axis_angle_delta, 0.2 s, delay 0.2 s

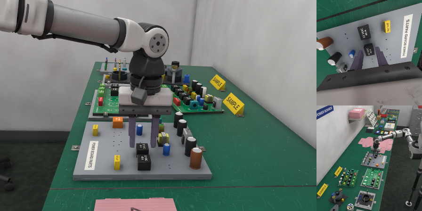R 681 -209 35, 0 0 -100, -100 1 0, 36. Base. Camera 620 -818 342, 14 93 -34, 99 -12 7

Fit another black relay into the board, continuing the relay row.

position: 0.0 0.1 -1.5
base: 0.0 0.0 0.0
